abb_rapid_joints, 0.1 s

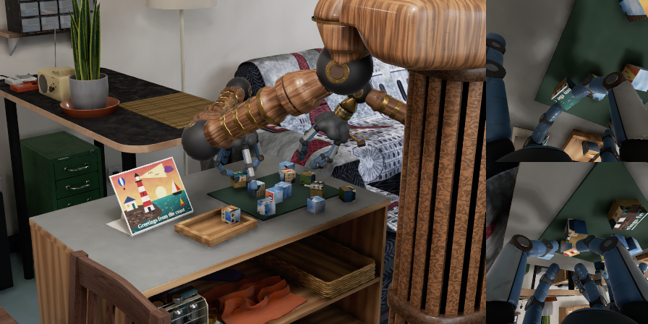R joints 52 39 -79 112 46 -81 -48, 690 -76 94, 34 42 -84, -11 91 40, 51, tips 0 -35 178, 35 0 179, 0 35 179, -35 0 179. L joints 39 58 -80 90 57 -98 129, 725 178 66, 0 0 -100, -11 -99 0, 33, tips 0 25 163, 132 0 168, 0 -27 163, -134 0 167. Torso joints 425. Base. Camera -1192 1175 857, 84 -44 -33, -47 -88 0
T_ROB_R: MoveAbsJ [52.2,38.8,-79.0,111.9,45.9,-81.4,-48.1], vmax, fine, tool0;
T_ROB_R: g_MoveTo 50.8;
T_ROB_R: Set_thumb [0.0,-35.3,178.5];
T_ROB_R: Set_index [35.2,0.2,179.1];
T_ROB_R: Set_middle [-0.1,35.1,178.9];
T_ROB_R: Set_ring [-35.4,0.2,178.7];
T_ROB_L: MoveAbsJ [38.6,58.1,-79.6,89.7,57.2,-98.3,129.1], vmax, fine, tool0;
T_ROB_L: g_MoveTo 33.0;
T_ROB_L: Set_thumb [0.0,25.3,162.9];
T_ROB_L: Set_index [132.3,0.0,168.2];
T_ROB_L: Set_middle [0.2,-27.4,163.3];
T_ROB_L: Set_ring [-134.3,0.0,167.4];
Set_torso [424.6];
Set_base [0.0,0.0,0.0];

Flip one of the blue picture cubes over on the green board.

T_ROB_R: MoveAbsJ [50.6,42.0,-78.2,109.0,52.4,-81.8,-54.8], vmax, fine, tool0;
T_ROB_R: g_MoveTo 50.5;
T_ROB_R: Set_thumb [0.0,-35.4,178.4];
T_ROB_R: Set_index [35.0,0.3,179.1];
T_ROB_R: Set_middle [-0.1,35.2,178.8];
T_ROB_R: Set_ring [-35.5,0.3,178.7];
T_ROB_L: MoveAbsJ [43.4,60.6,-82.1,97.0,60.9,-100.0,115.8], vmax, fine, tool0;
T_ROB_L: g_MoveTo 18.5;
T_ROB_L: Set_thumb [0.0,19.3,158.9];
T_ROB_L: Set_index [124.3,0.0,173.2];
T_ROB_L: Set_middle [0.2,-17.4,157.3];
T_ROB_L: Set_ring [-131.3,0.0,169.4];
Set_base [0.1,-0.1,0.0];
